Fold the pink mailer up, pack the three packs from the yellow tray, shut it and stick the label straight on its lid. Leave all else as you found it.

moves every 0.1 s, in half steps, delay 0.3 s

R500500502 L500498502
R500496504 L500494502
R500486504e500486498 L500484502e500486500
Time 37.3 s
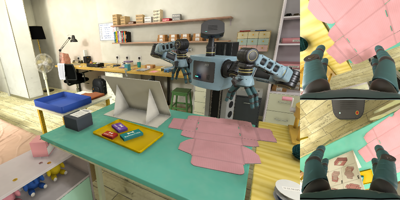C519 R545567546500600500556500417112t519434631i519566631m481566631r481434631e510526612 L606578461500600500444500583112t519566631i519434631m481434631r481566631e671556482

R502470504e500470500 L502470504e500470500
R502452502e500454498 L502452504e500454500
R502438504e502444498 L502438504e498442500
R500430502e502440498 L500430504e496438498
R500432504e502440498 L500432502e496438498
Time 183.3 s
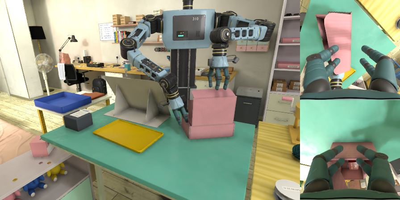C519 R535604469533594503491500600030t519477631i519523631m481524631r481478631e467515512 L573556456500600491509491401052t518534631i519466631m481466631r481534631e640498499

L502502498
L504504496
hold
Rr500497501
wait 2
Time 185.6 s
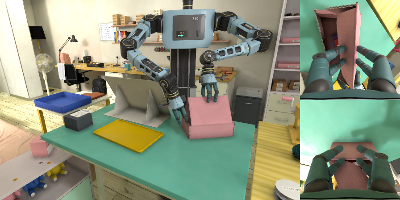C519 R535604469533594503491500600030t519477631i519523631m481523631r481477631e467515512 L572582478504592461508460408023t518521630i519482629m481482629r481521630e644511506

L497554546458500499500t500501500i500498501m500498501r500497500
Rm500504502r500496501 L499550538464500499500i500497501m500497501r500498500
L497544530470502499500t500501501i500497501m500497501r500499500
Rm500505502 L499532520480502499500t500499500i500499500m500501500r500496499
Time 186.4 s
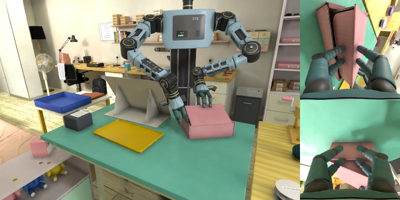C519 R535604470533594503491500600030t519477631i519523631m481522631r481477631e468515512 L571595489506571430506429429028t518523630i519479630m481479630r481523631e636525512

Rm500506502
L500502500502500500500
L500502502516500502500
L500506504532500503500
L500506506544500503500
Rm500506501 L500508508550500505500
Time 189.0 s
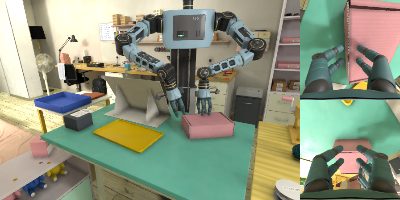C519 R532593469531595503491500600030t519477631i519523631m481524631r481477631e461509513 L571604493502598479508479403031t518525632i519477631m481477631r481524632e640520510

Lt500498500r500499500
hold
hold
Lt500497500
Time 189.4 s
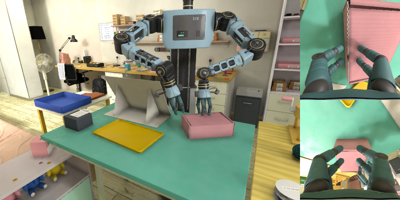C519 R530589469531595502491500600030t519477631i519523631m481524631r481477631e459507513 L571604493502598478509478403032t519525631i519477631m481477631r481524631e639521510

Lr500499501
Lt500497500
R494498500498500500500 Lt500499500i500497500m500498500r500501501
R458490497486508504500 L502506502r500502501
R416482494474514507500 L500500502m500498500
R380476491464522511500 L500494502
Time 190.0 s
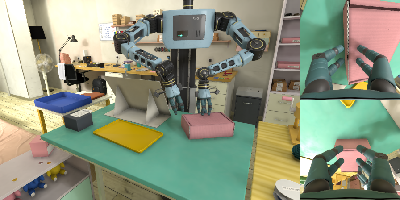C519 R530588469531595503491500600030t519477631i519523631m481524631r481477631e459507513 L571604493502597477509477403031t519524631i519477631m481477631r481523631e640521510

R362472490458524513500 L500482502r500503501
R358470490456524513500 L502452502502498500500t500500499
R358470490456524515500 L504422500502494502500t500501500r500501500
R358470490456526515500 L510416494506486506500t500502500
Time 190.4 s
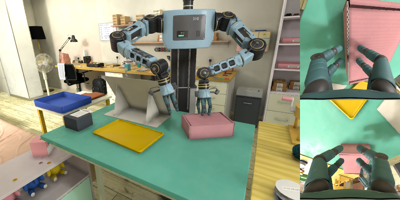C519 R520587467528596491497510599030t519477631i519523631m481524631r481477631e451505519 L571604493502598478508478403034t519524631i519475631m481475631r481524631e640521510

R358470490456526515500 L516428488510476510500
R360470490456526515500 L522450483512470512500
R360470488454524515500 L525466481514466512500
R360472488454524515500 L525478479514464514500
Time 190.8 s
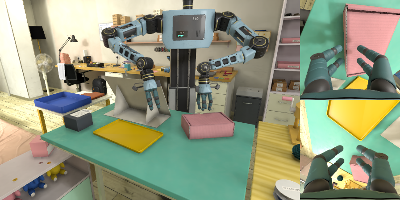C519 R495582465517591463510536593030t519477631i519523631m481524631r481477631e437498536 L571594492501598480513480403034t519525631i519474631m481475631r481526632e644516509

R358472488454524515500 L525486481514462514500t500495500i500505500m500505500r500494499
R358472490456524515500 L525492481514462514500
R358470492456524515500 L525496481514462514500t500495500i500505500m500505500r500494500
R358470498458524513500 L527496481514462514500t500495500i500505500m500505500r500495500
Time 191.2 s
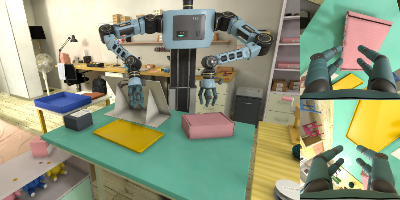C519 R473577462504580440518558579030t519477631i519523631m481524631r481477631e432493549 L574588489497599487531489406035t519525631i519474631m481475631r481526632e649514511

R360468506458522513500 L527496481514464514500t500495500i500505500m500505500r500495500
R359466520462518513500 L527496481514464514500t500495500i500505500m500505500r500495500
R365464536466514511500 L525496481514464514500t500495500i500505500m500505500r500495500
R370464556472510509500 L525498481514462514500t500495500i500505500m500505500r500495500
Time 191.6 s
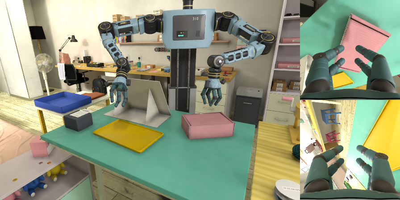C519 R450573460490564424522576561030t519477631i519523631m481524631r481477631e430489556 L578587486491599493550499414022t519519631i519480631m481481631r481519631e654513514

R376462573478506507500 L525498481514462514500t500495500i500505500m500505500r500495500
R384462587484502506500e500450558 L527498481514462514500t500496500i500505500m500505500r500496500
R391460595488500506500e504450562 L527496481514462514500t500495498i500509497m500509497r500491497
R395460601490498506500 L527496481514462514500t500499500i500501500m500501500r500499500
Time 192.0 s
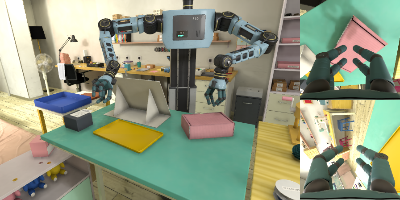C519 R428567465480549415522587545030t519477631i519523631m481524631r481477631e429482563 L581587483485599499566509425010t519513631i519486631m481487631r481513631e657513516

R395462605492498504500 L527498481514464514500i500500501m500500501r500500501
R397464605492498504500 L527498481514464514500i500498501m500498501r500502501
R397466607492498504500 L527498481514464514500
R401474609494496502500 L527496481514462514500
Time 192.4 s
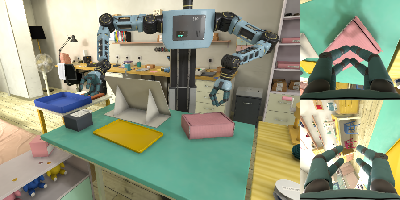C519 R411561479479542412519590539030t519477631i519523631m481524631r481477631e430475573 L585586480477597502578520441001t519509630i519492630m481492630r481508630e660512519

R407488613 L526498483514462514500
R423516616502496496500 L524498483512462516500
R443546616508498492500 L527498481512462514500
R469578607512498488500 L527498481514462514500
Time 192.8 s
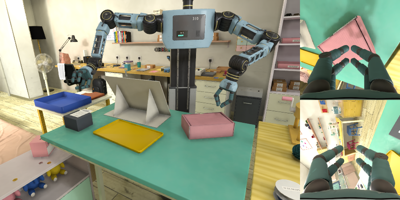C519 R394556495479538410517592535030t519477631i519523631m481524631r481477631e431470576 L588586477469595504586530459003t519510631i519490631m481491631r481509631e663512521

R493602596516498484500 L527498481514462514500
R510616586520498483500 L527498481514462514500
R520624579520500483500 L524498483514464516500
R526628571518500486500 L524498483514464514500
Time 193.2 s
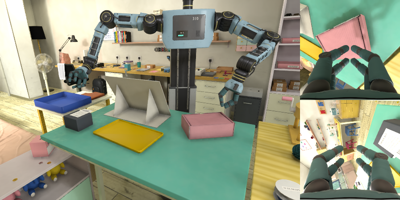C519 R386564513482542411520590539030t519477631i519523631m481524631r481477631e430475573 L592586474461592504590539480003t519510631i519490631m481491631r481510631e665512524

R530634563514500488500 L524496483512466514500
R535638545506500496500 L520498489510474510500
R537636527498500502500e539652473
R532604515494502504500
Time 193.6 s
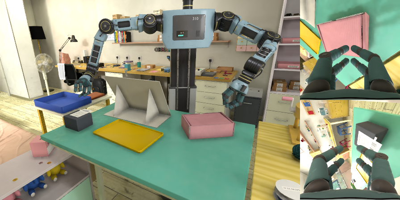C519 R388583524488552416528583548030t519477631i519523631m481524631r481477631e429488565 L595585471453588502588547501003t519510631i519490631m481491631r481510631e667511526

hold
hold
hold
hold
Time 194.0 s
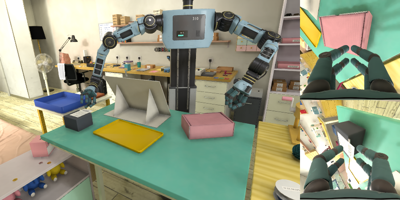C519 R393602529489552415528583548030t519477631i519523631m481524631r481477631e435508562 L597585469450587500586550510003t519510631i519490631m481491631r481510631e667511527

hold
hold
hold
L500498502
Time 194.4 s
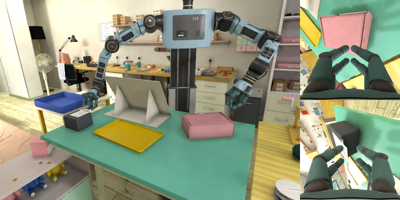C519 R393604529488551415528584547030t519477631i519523631m481524631r481477631e435509562 L597585469450587500586550510003t519510631i519490631m481491631r481510631e667511527

R504498500 L500496504
hold
hold
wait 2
R501502476t500502499i500497499m500497499r500503499
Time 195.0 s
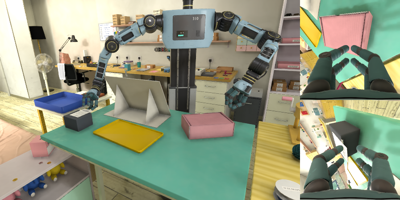C519 R394604529488552415528584547030t519477631i519523631m481524631r481477631e435509562 L597585469450587500586550510003t519510631i519490631m481491631r481510631e667511527

R501504450t500505499i500491498m500491498r500508498
R500504440t500501500i500497499m500497499r500502499
R497502448t500504499i500493498m500493498r500507498
R497496468t500503501i500497501m500497501r500502501
R498492486m500498501
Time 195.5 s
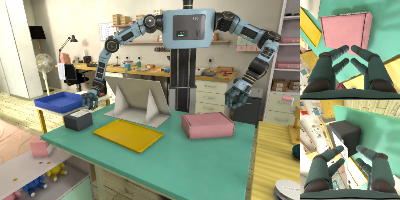C519 R394604525487551415528584547023t519480630i519519630m481519630r481481630e435509560 L597585470450587500586550510003t519510631i519490631m481491631r481510631e667511527

R500490496t500503501m500499502r500502502
Rt500502499i500497499m500497499r500503499
Rt500507498i500490497m500490497r500510497
Rt500502499i500497499m500497499r500503499
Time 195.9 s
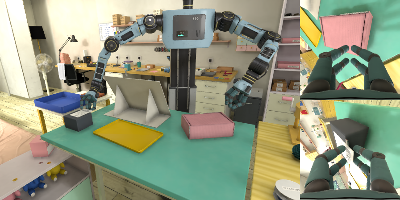C519 R393604519488552415528584547017t519483631i519515630m481516630r481483630e435509559 L597585469450587500586550510003t519510631i519490631m481491631r481510631e667511527

Rt500504499i500494498m500494498r500506498
Rt500502501i500499502m500499502r500501502
hold
Rt500500501i500499502m500499502r500501502
